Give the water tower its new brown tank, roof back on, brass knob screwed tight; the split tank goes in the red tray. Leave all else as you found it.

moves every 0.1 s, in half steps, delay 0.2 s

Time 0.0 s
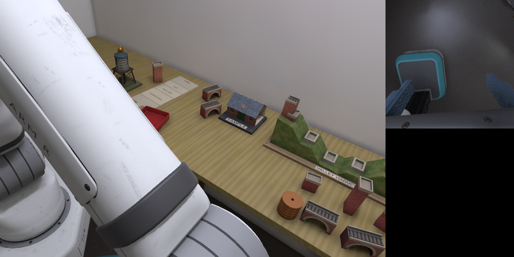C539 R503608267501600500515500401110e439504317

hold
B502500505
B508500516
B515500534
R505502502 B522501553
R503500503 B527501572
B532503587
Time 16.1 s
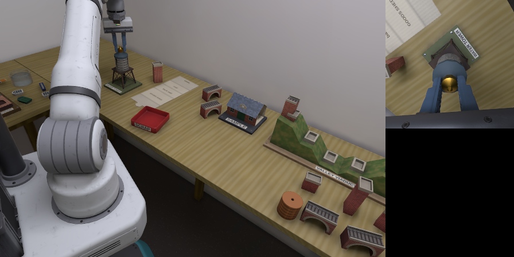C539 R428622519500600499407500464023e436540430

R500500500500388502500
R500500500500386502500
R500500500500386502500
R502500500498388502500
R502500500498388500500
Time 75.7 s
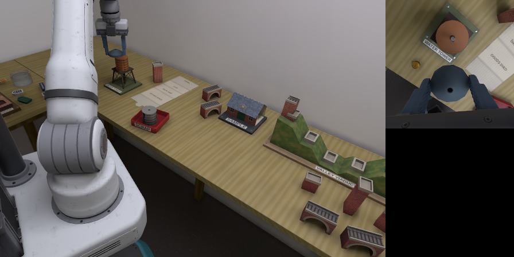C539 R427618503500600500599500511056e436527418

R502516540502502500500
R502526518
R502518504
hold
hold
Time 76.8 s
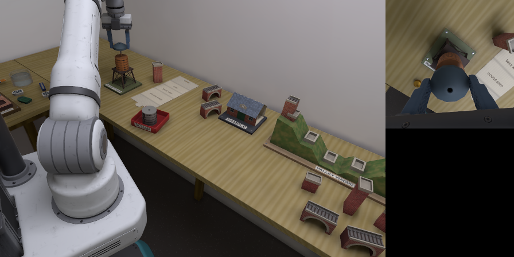C539 R428619519500600501600500509056e436539429

hold
R500500500
hold
R500502500
R500512500
R500524500
R500526500
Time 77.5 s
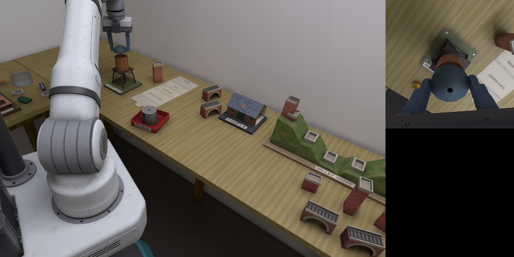C539 R428621519500600501600500509056e436539429

R500522500
R500516500
R500510500
hold
hold
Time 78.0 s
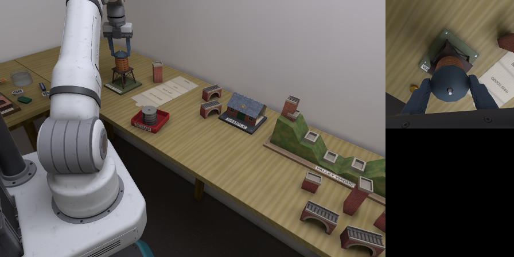C539 R428627519500600501600500509056e436541430

R500502500500500500517
hold
hold
hold
hold
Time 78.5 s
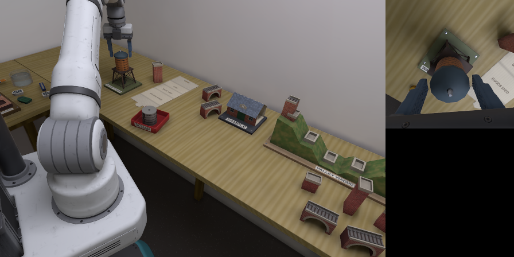C539 R428628519500600501600500509071e436541430

hold
R500488500
R500466500500504500500
R494450495500508500469
R487446487500512500500
R470458473500512500500
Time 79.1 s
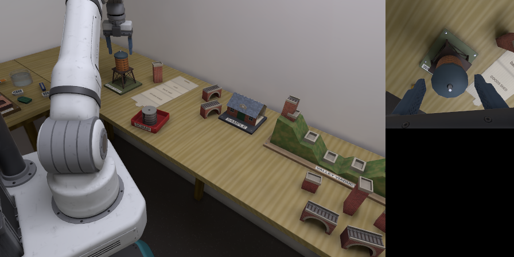C539 R428623519500600501600500507073e436540430

R450476455500512500500
R433500443500514500500
R430522439500514500500
R435546441498514500500
R445564448498512500500
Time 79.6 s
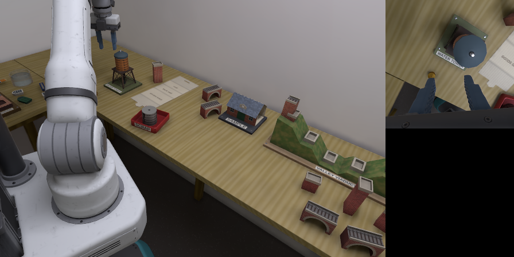C539 R416617509500600501600500495042e432531422

R454576459500512500500
R463584466500514500500
R472590475500514500500
R482594482500512500500
R489582491500512500500
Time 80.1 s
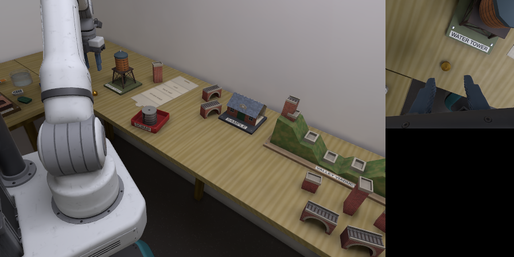C539 R403636497501600500599499483042e425530419

R494560495500510502500
R498534498
R500514500500502500500
hold
R500500500
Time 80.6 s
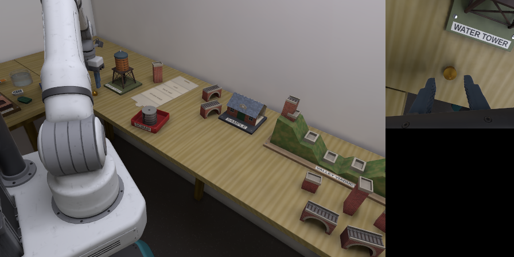C539 R401652495500600500597500475042e422537424

hold
R500506500
R500520500
R500532500
R500534500
R500530500
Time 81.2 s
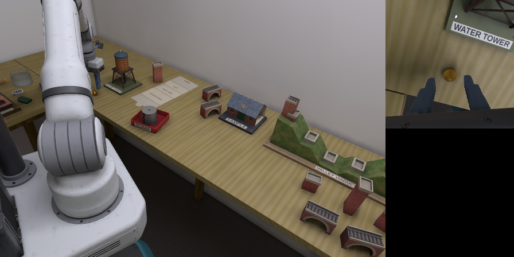C539 R401655495501600500597499475042e421538425

R500524498
R500514500
R500506500
hold
hold
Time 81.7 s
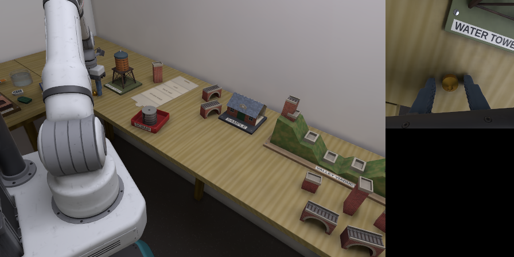C539 R401662495501600500597499475042e420542428

hold
R500500500500500500460
R500500500500500500460
R500500500500500500461
hold
hold
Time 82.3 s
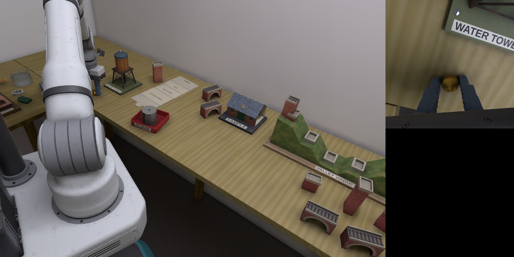C539 R401662495501600500597499475025e420542428

hold
R500486500500498500500
R500466500500492500500
R504438502502482500500
R509414507500470500500
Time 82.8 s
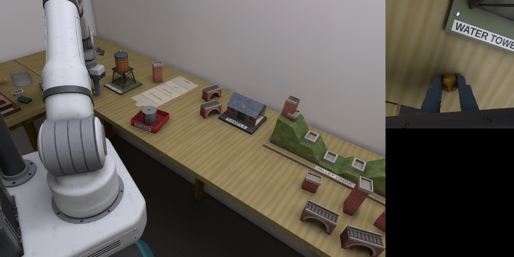C539 R401660495501600500597499476023e420542428

R519402514500462500500
R526400523500460500500
R531404529500462500500
R537410534498462500500
R544416539498460500500
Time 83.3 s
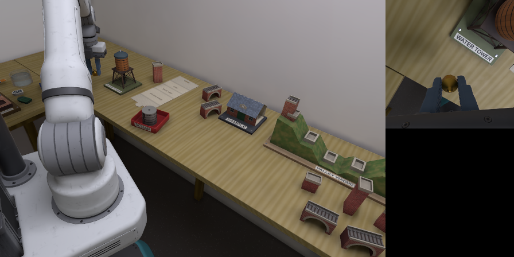C539 R405637499500600501600500506023e425532421

R550420543500460500500
R555428550500460500500
R559438554500462500500
R557460552500462500500
R550486543500460500500
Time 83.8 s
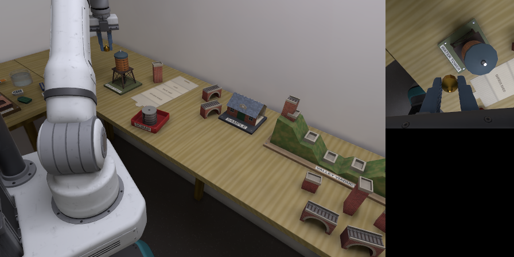C539 R417617509500600501592500539023e431531421

R533512529500460500500
R517528516502460500500
R507524507502470500500
R502512500500486500500
hold
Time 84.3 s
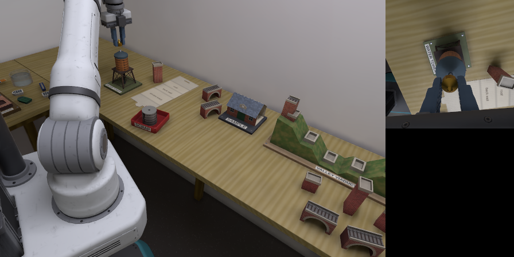C539 R427615519500600500572500569023e436537427

hold
R500498500
R500504500
R500516500
R500522500
R500520502
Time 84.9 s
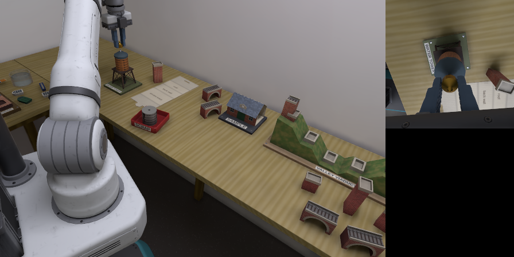C539 R428617519500600500568500574023e436538428

R500512500
hold
hold
R500502502500538500500
R500502502500578500500
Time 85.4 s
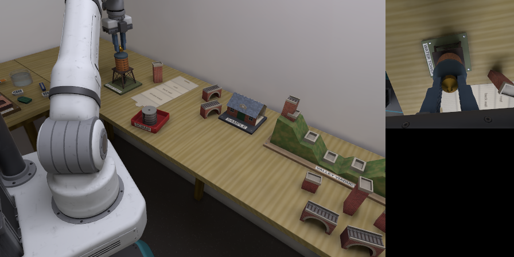C539 R428621519500600500568500573023e436539429

R500502502500600498500
R500502502500608498500
R500502502502614498500
R500502502502614498500
R500502502500614498500
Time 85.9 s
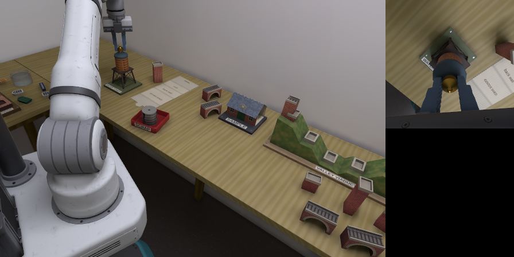C539 R428621519500600500599500516023e436539429

R500502500500614498500
R500502500500614498500
R500502500500614498500
R500502500500614500500
R500502500500614500500
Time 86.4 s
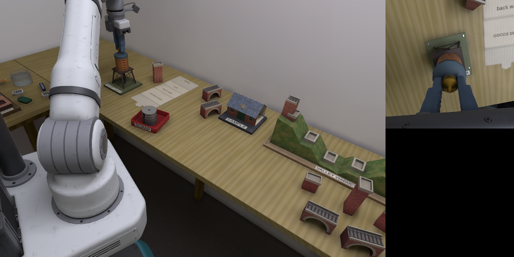C539 R428621519501600500563500422023e436539429

R500502500500612498500
R500502500500612498500
R500502500500614500500
R500502500500614500500
R500502500500610498500
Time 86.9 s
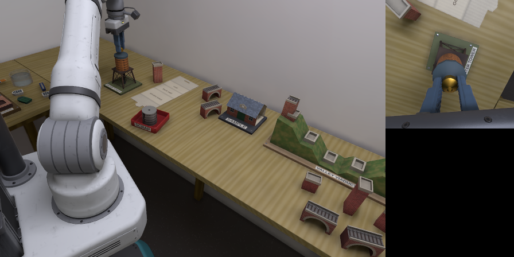C539 R428621519501600500465500406023e436539429

R500502500500600498500
R500502500500562500500
R500502500500522500500
hold
hold
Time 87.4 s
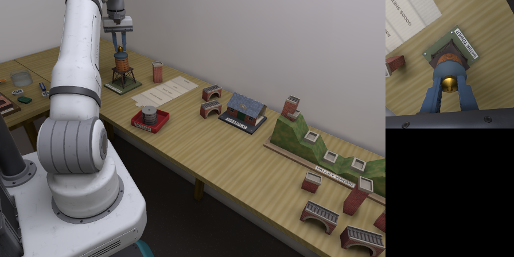C539 R428621519499600499405499468023e436539429

R500502500500500500510
hold
hold
hold
hold
hold
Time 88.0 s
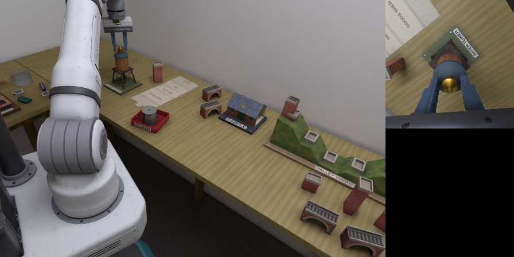C539 R428621519499600499405499470032e436540429

R500498502500474500500
R500498502500430500500
R500500500500400500500
R500500498500390500500
R500500500500386502500
R500498500500386502500
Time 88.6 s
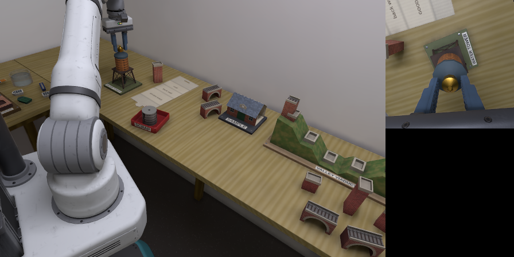C539 R428621519500600499426500433033e436540429

R500500500500388500500
R500498500500388500500
R500500500500386500500
R500500500500386502500
R500500500500386502500
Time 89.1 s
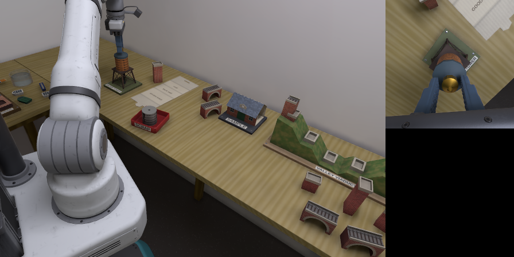C539 R428621519501600500511500401033e436539429

R500498500500388500500
R500498500500388500500
R500500500498386500500
R500500500500386500500
R500500500500388500500
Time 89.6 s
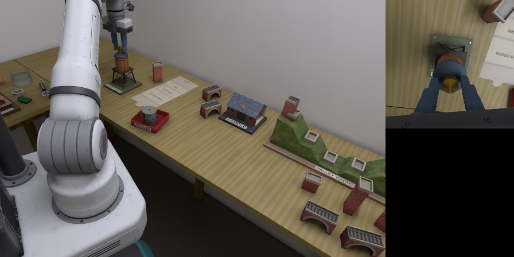C539 R428621519500600501595500469033e436539429

R500498498500388500500
R500500500500386500500
R500500500500386502500
R500500500500388502500
R500500500500388500500
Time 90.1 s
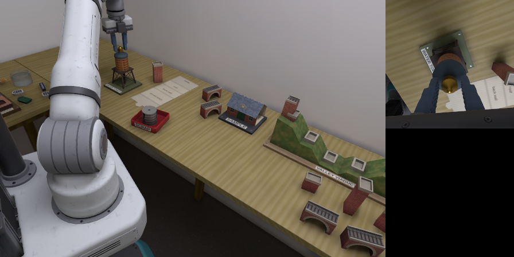C539 R428621519500600501574499567033e436539429

R500500500500386500500
R498498498500386500500
R500498498500388500500
R500498500500388500500
R500500500500386500500
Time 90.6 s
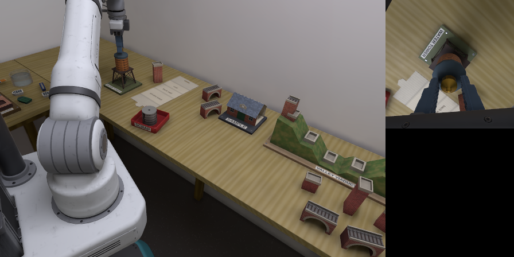C539 R428621519499600500479500598033e436539429

R500500500500386500500
R500500500500388502500
R500500500500412502500
R500500500500456500500
hold
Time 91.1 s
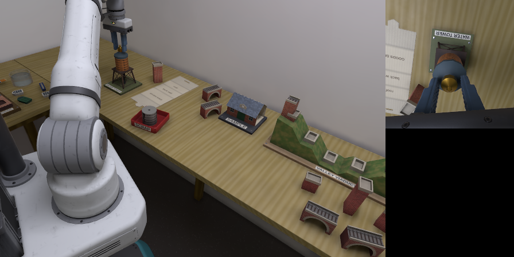C539 R428621519500600500409500541033e436539429

hold
R500500500500500500468
hold
hold
hold
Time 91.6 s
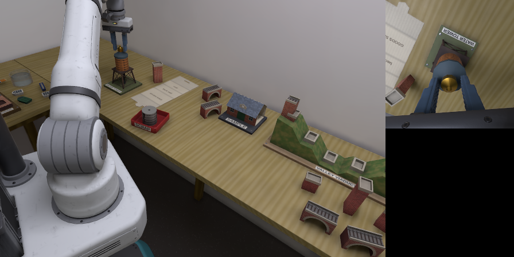C539 R428621519500600500401500512033e436539429

hold
hold
R500498500500526500500
R498498500500570500500
R498500500500600500500
R498500500500610500500
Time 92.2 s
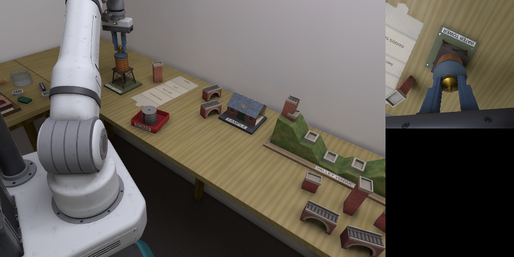C539 R428621519500600499402500519023e436539429

R498500500500614500500
R498500500500614498500
R498500502500614498500
R498500502500614498500
R498500502500614500500
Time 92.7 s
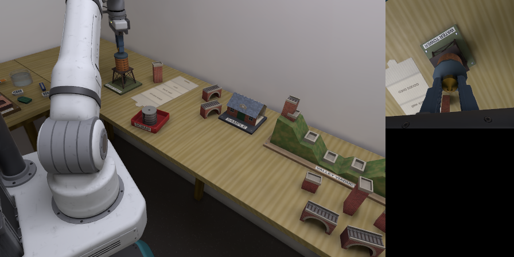C539 R428621519499600500453500588023e437539429

R498500502500612500500
R498500502500612498500
R498500502500614498500
R500500502500614500500
R500500502502614500500
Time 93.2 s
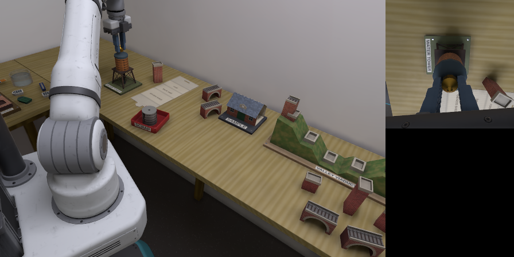C539 R428621519500600501552500585023e436539429

R500500502502614498500
R500500502500614498500
R500500502500614498500
R500500502500614498500
R500500502502612498500
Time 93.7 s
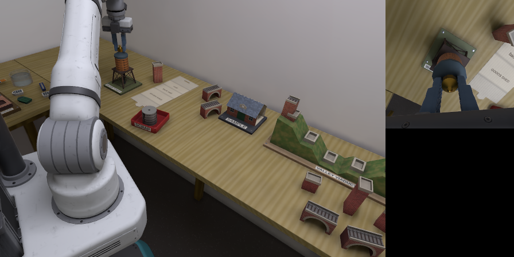C539 R428621519500600500599500487023e436539429

R500500502500612498500
R500500502500614498500
R500500502500614498500
R500500502500614498500
R500500500500614498500
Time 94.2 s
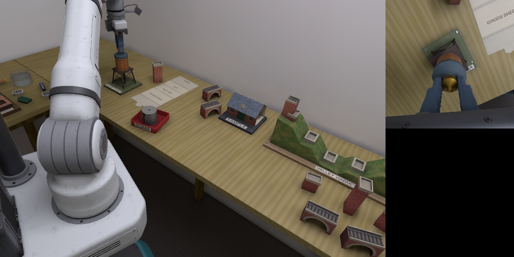C539 R428621519500600500539500408023e436539429

R500500500500614498500
R500500500500612498500
R500500500500612500500
R500500500500614500500
R500500500500588498500
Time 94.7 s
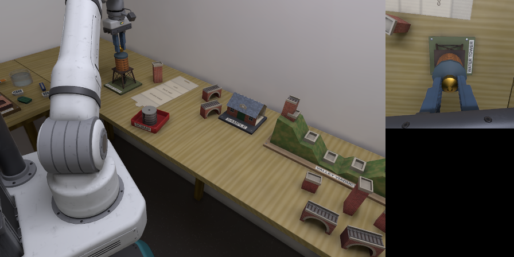C539 R428621519500600499440500420023e436540429

R500500500500544500500
hold
hold
R500500500500500500510
hold
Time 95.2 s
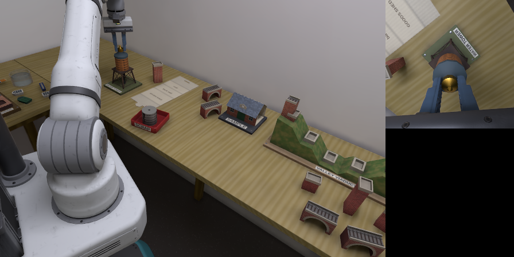C539 R428621519500600499405499470023e436540429

hold
hold
R500500500500492500500
R500500500500454500500
R500498500500412500500
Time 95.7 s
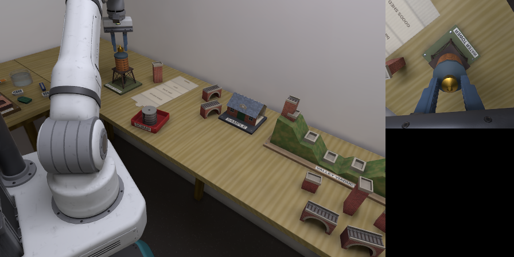C539 R428621519500600499405499470033e436540429

R500498500500392500500
R500500500500388500500
R500500500500386500500
R500500500500386502500
R500498500500386502500
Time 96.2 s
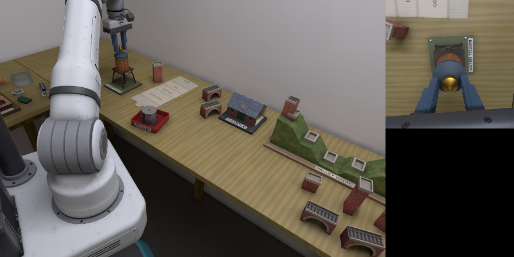C539 R428621519500600500450500413033e436540429

R500500500500388500500
R500500500500388500500
R500500498498386500500
R500500500498386500500
R500500500500388500500
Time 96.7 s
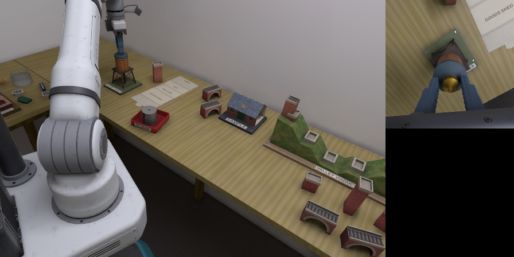C539 R428621519501600500550500414033e436539429

R500500500500388502500
R500498500500386502500
R500500500500386500500
R500500500500388500500
R500498498500388500500
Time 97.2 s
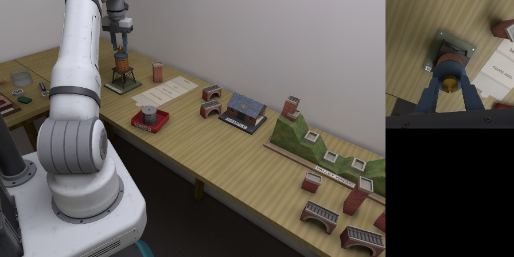C539 R428621519500600501600500500033e436539429

R500500500500386500500
R500500500500386500500
R500500500500388500500
R500498500500388502500
R500498500500386502500
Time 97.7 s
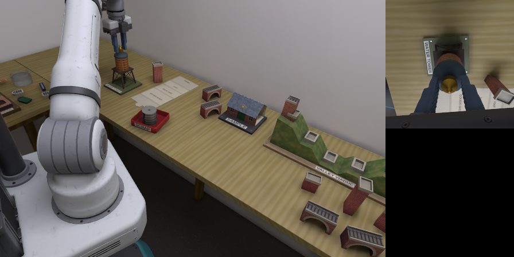C539 R428621519500600501550499587033e436539429

R500500500500386500500
R500500498500386500500
R498500498500388500500
R500500500500388500500
R500500500500386500500
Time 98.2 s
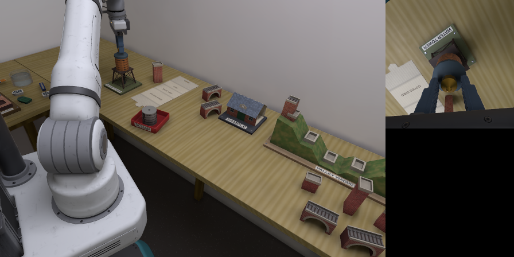C539 R428621519499600500450499587033e436539429

R500500500500394500500
R500500500500434500500
R500500500500476500500
hold
R500498500500500502467
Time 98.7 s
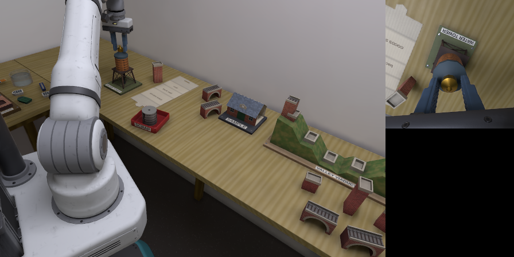C539 R428621519500600500401500517033e436539429

hold
hold
hold
hold
hold
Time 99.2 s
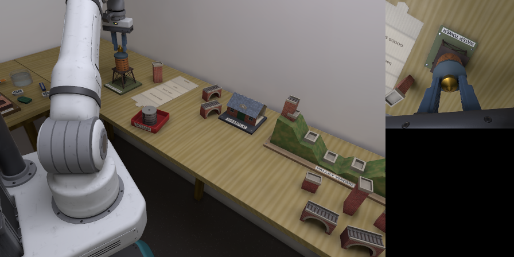C539 R428621519499600500401499512024e437540429

R498500500500508500500
R498500500500546498500
R498500500500588498500
R498500500500608498500
R498500500500614498500
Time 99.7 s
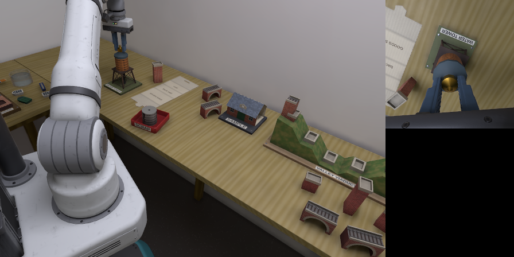C539 R428621519499600500402499518023e436540429

R498500500500614498500
R498500500500614500500
R498500500500614500500
R498500502500614500500
R498500502500614500500
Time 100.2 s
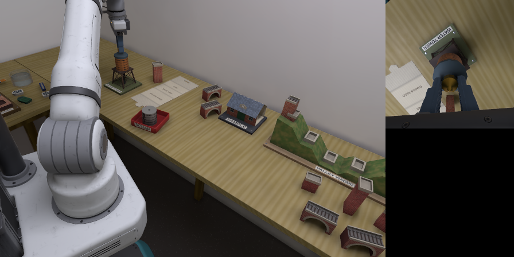C539 R428621519499600501471499596023e437539429

R498500502500614498500
R498500502500614498500
R498500502500616500500
R498500502500616500500
R500500502500614500500
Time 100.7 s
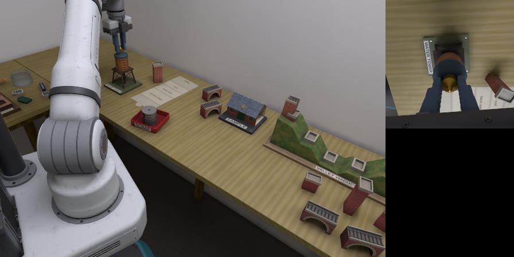C539 R428621519500600501568499573023e436539429

R500500502500614498500
R500500502500614498500
R500500502502614498500
R500500502502614498500
R500500502500614498500
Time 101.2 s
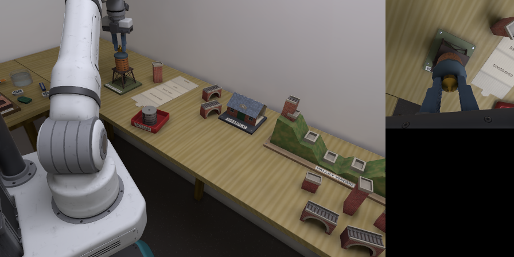C539 R428621519500600500597500477023e436539429

R500500502500614498500
R500500502500614498500
R500500502500614498500
R500500502500614498500
R500500500500614498500
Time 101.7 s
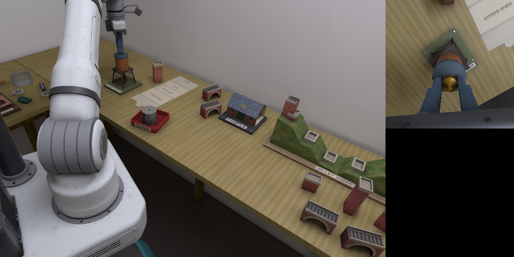C539 R428621519500600500529500404023e436539429

R500500500500614500500
R500502500500614500500
R500502500500614500500
R500502500500606498500
R500502500500566498500
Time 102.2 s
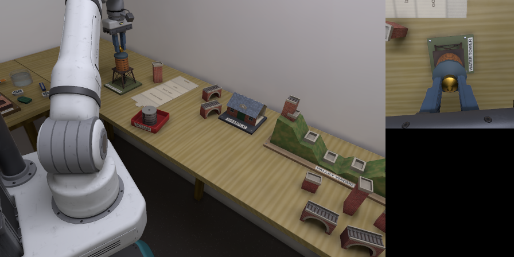C539 R428621519500600500440500420023e436540429

R500500500500524500500
R500500500500504500500
hold
R500500500500500500510
R500500500500500500509
